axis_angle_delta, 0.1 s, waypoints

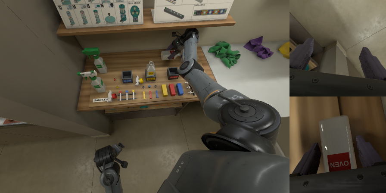R 491 -697 903, 40 42 -81, 72 -69 0, 73. L 310 90 798, 0 0 -100, 0 100 0, 94. Base. Head -50 65. Camera 199 -47 1536, 28 -33 -90, -77 -64 0

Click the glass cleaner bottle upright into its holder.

right position: 0.9 1.0 -1.6; rotation: -0.73 0.68 -0.01 12.1
left position: 0.0 0.0 0.0
base: 0.0 0.0 0.0
head: 0.3 0.0
